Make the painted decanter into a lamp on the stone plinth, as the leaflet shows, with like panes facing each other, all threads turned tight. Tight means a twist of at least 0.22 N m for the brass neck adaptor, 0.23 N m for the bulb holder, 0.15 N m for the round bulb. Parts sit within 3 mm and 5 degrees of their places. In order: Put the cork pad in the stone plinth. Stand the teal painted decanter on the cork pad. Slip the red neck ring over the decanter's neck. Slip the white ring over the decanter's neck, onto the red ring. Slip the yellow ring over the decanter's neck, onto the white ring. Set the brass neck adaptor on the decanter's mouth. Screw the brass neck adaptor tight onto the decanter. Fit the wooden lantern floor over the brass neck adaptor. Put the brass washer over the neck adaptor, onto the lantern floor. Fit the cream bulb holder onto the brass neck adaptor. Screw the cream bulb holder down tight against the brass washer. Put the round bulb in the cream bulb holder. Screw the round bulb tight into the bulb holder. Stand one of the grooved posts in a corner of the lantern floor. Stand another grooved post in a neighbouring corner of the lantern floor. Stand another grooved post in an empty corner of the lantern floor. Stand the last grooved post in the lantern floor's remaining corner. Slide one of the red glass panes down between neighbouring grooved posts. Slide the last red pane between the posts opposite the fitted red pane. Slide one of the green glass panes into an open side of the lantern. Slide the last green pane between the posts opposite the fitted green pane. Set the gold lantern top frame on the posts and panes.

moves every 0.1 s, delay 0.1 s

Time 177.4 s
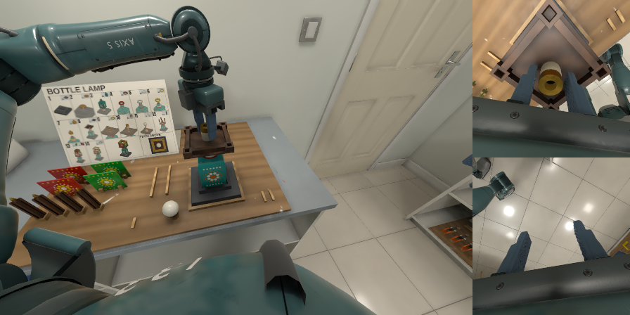C543 R606552298500600500563500577062e634528235 L480559340500600501576500435040e410513313 E512543

L500500500500444500500
L500499500500443499500
L500500500500443500500
L500500500500443500500e502489496
L500500500500444500500
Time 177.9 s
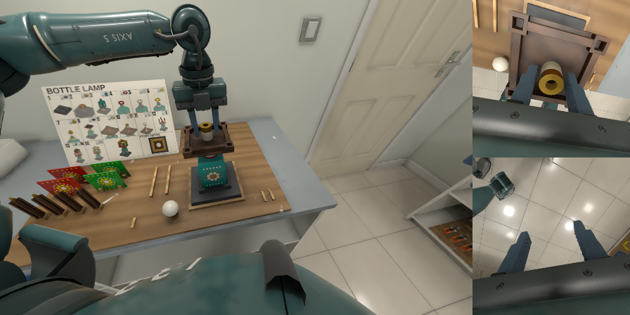C543 R606552298500600500563500577062e634528235 L480558340500600501594500533040e411509311 E512543

L500500500500457500500
L500500500500480500500
hold
L500500500500500500460
hold
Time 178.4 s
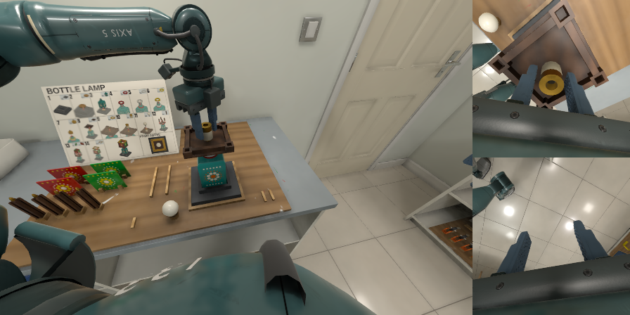C543 R606552298500600500563500577062e634528235 L480558340499600502559499581040e412506310 E512543

hold
hold
hold
L500500500500514500500
L500500500500535500500
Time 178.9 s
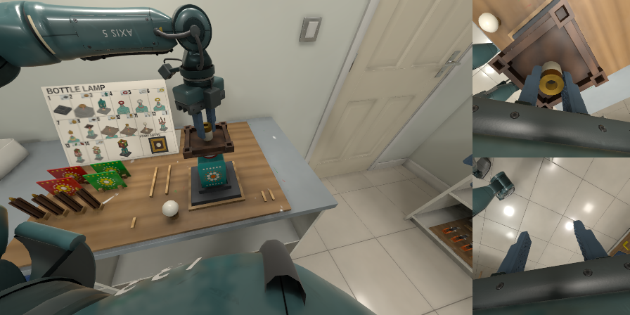C543 R606552298500600500563500577062e634528235 L480558340499600502561499579029e412506310 E512543

L500500500500549500500
L500500500500552500500e499506502
L500500500500552500500
L500500500500553500500
L500500500500553500500
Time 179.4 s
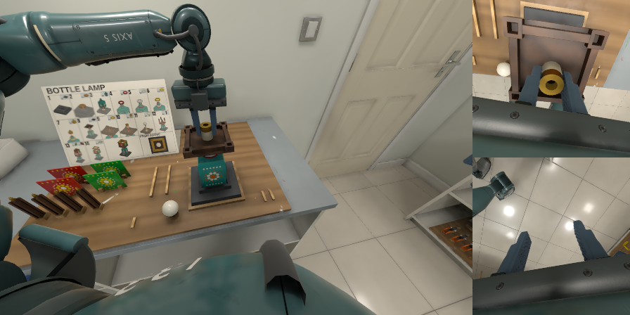C543 R606552298500600500563500577062e634528235 L480558340500600501600500502029e411509311 E512543

L500500500500553500500
L500500500500553500500e500505502
L500500500500553501500
L500500500501553501500
L500500500500553500500
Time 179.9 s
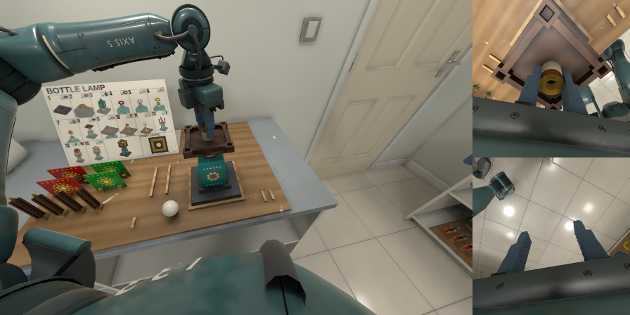C543 R606552298500600500563500577062e634528235 L480558340500600501558501418029e411513313 E512543

L500500500500553500500e500505502
L500500500501553501500
L500500500501553501500
L500500501500553500500
L500500501500553500500e502504502
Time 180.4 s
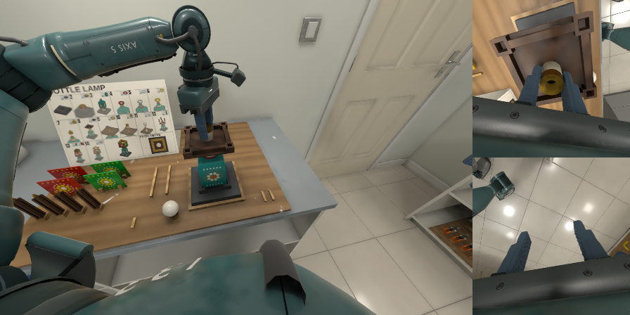C543 R606552298500600500563500577062e634528235 L480559340500600500465500406029e411517314 E512543

L500500500501553500500
L500500500501553500500
L500500500501553500500
L500500500501553500500e501502501
L500500500501553500500
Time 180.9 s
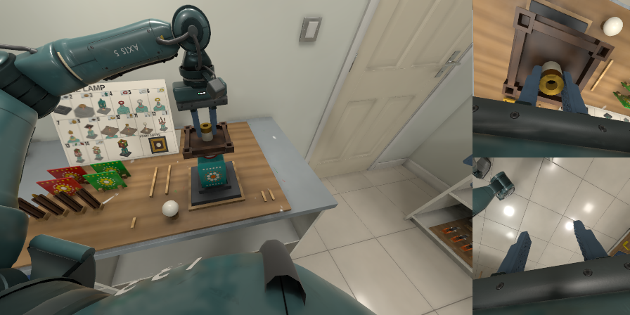C543 R606552298500600500563500577062e634528235 L480558340499600500403500477029e411520315 E512543

L500500500501553500500
L500500501500553500500
L500500501500553501500
L500500500501553500500
L500500500501539500500e499502500
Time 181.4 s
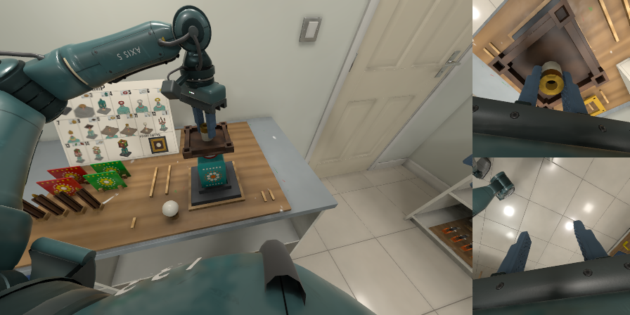C543 R606552298500600500563500577062e634528235 L480559340499600500427499568029e412523316 E512543

L500500500500518500500
hold
hold
L499500500501500500511
hold
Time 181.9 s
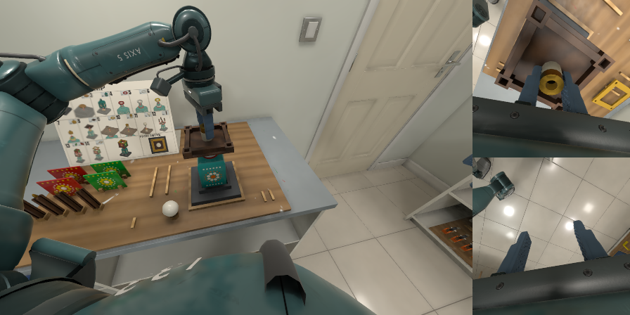C543 R606552298500600500563500577062e634528235 L480559340499600501447499584029e412523316 E512543

hold
hold
hold
L500500500500487500500
L500500500500466500500
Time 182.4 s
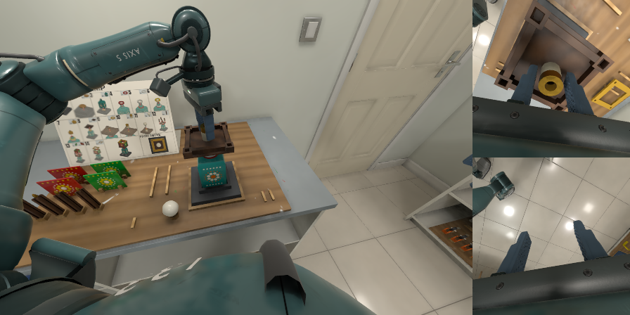C543 R606552298500600500563500577062e634528235 L480559340499600501445498583040e412523316 E512543

L501500500500452500500
L501500500500447499500e499493498
L500500500500446499500
L499500500500447499500
L500500500500447500500
